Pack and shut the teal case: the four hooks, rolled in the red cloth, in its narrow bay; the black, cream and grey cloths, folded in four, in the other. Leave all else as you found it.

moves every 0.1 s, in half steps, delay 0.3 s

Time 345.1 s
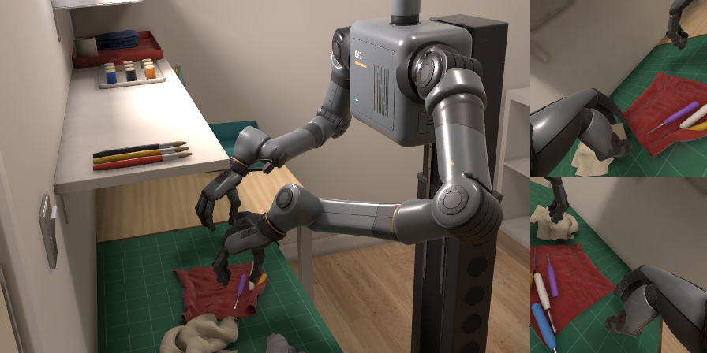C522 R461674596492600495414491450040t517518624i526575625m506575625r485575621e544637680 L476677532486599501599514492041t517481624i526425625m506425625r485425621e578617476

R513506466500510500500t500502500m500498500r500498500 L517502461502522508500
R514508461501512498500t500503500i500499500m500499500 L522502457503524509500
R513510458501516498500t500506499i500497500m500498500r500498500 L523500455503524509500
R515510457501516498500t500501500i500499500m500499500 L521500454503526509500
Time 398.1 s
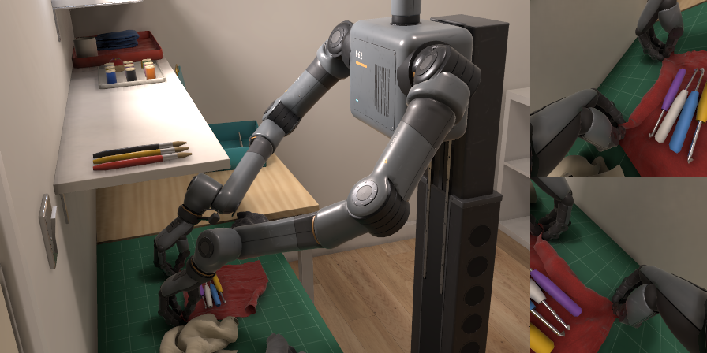C522 R430699580500600500408500461000t518545619i524557623m506556623r487556621e505627660 L442701532500600500597500478000t517457620i524443623m506443623r487444621e545623496

Lt502489496m500503499r500501500
R498502499t500494504i500499501m500498502r501494500 Li499509497m500504499r500502500
hold
Rt500496503i500498501m500497501 Lt501488495
Rt500501501i500496500m500495500r500498499 Lm500504498
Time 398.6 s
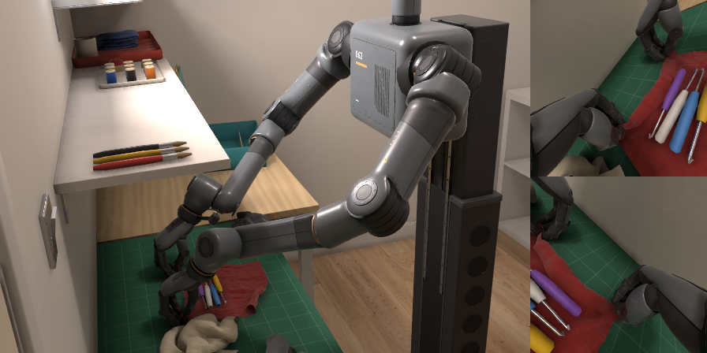C522 R430699580500600500408500461000t517546620i524555623m506555623r487554621e505627660 L442701532500600500597500478000t517457621i524443624m506444624r487446621e544622496

Rt500504500i500495500m500495500
Ri499494499m500495500 Li499509497
Rt500505500m500498499
Rt501511497i499493498m500496498
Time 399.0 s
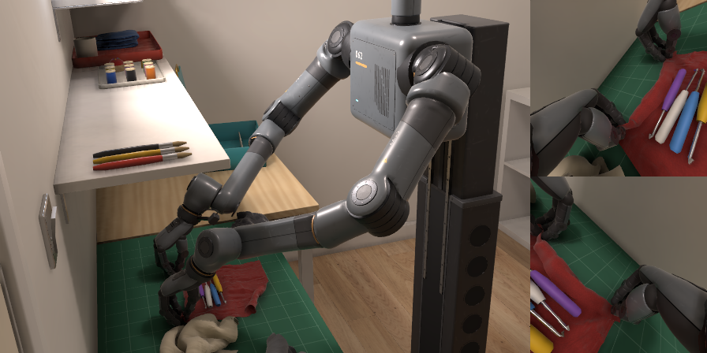C522 R430699580500600500408500461000t517541623i524554625m506552625r487548621e505627660 L442701532500600500597500478000t517457621i524444624m506445624r487448621e544622496

Rt502519493i499489496m500493497 Lt502487495
R500502500t503522490i499486494m500492496
R500500500 L500502500
R502496501 L502498501502498501500i499510496r500501500
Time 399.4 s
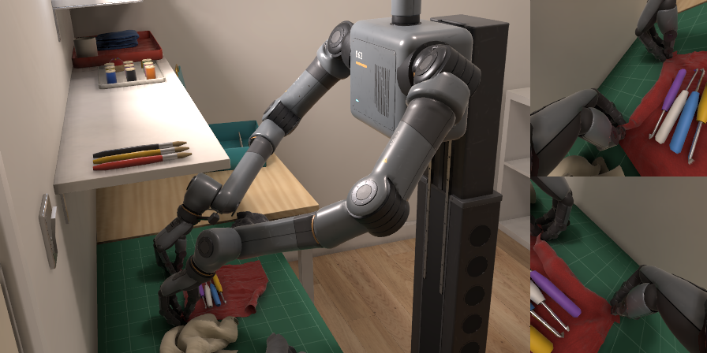C522 R430699580500600500408500461000t516542625i524552625m506550625r487548621e505627660 L442701532500600500597500478000t517457621i524444624m506445624r487448621e544622496

R502488501501500503500 L504492501501494503500
R503480502499500504500t503520492 L507484500499492504500
R506478502498500503500 L509478501499492504500
R508478503498500503500 L509478501501492503500
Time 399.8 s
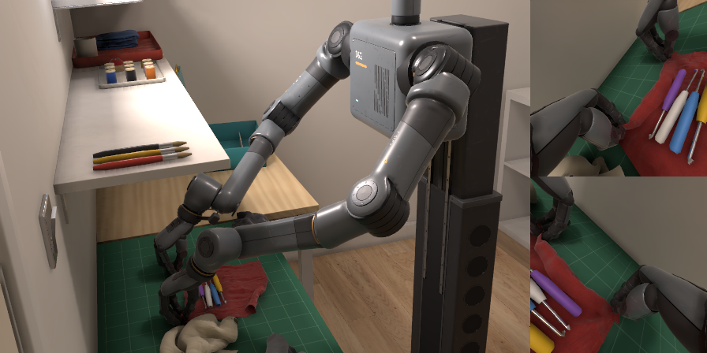C522 R431699580500600500408500461000t516544623i524552625m506549625r487548621e505627660 L442701532500600500598500478000t517457621i524443624m506445624r487448621e545623496

R506480502499500504500 L507482500502492504500
R503484502499500504500t501498500i500499500m500502500r500504500 L506486502502492504500
R502490501e498492511 L504490501
Rt500498500i500499500m500502500 L501494498499498502500
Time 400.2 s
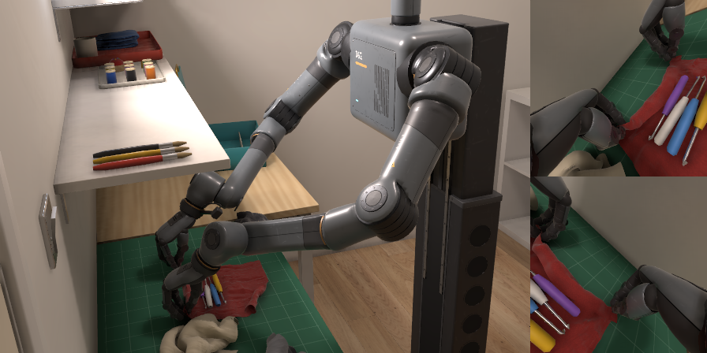C522 R432694580497600499408497461000t516544624i524552625m506549625r487548621e506627663 L444697532497600500599503484000t517457621i524443624m506445624r487449621e549624494

R500498500i500499499 L500498500
Rt500501499i500499499m500501500
hold
hold
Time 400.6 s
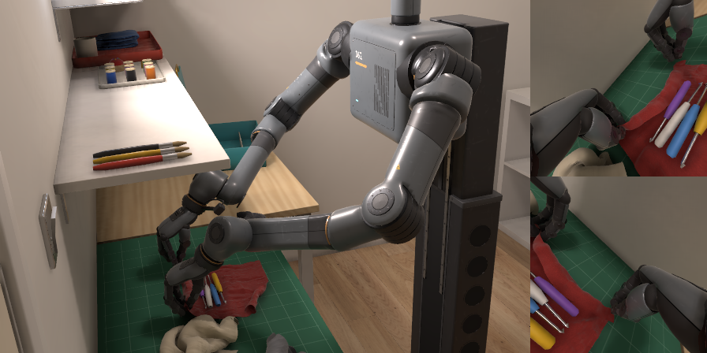C522 R432692580495600498408495461000t517542624i524553626m506550625r487551621e506626665 L445695532495600501599505488000t517457621i524443624m506445624r487449621e551625494

Rt501503499i500501500m500499500
Rt501504499m500499499
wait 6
Ri500502500
Rt501503499i500502500
Ri500502500
Ri500502500
Ri500502500
Ri500502500
Ri500502500
Ri500502500
Ri500502500
hold
Rt500503499
hold
hold
hold
hold
hold
